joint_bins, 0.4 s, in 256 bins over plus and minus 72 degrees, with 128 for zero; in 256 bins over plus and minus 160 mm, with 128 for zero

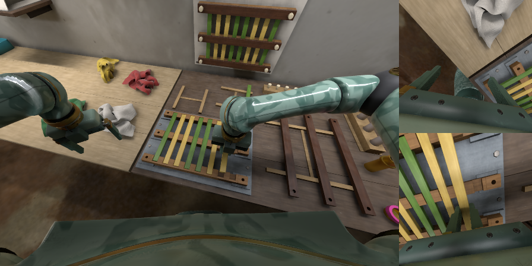R joints 92 33 -103 126 105 -97 140, 356 -106 72, 0 -1 -100, -27 -96 1, 19. L joints 66 74 -62 129 118 -113 113, 376 323 128, 0 0 -100, 39 -92 0, 110. Torso joints 297. Base. Camera 152 -2 519, 54 -2 -84, -3 -100 0

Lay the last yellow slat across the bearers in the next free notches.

126 127 127 128 125 129 129 0 128 128 128 128 128 128 128 255 128 128 128 128
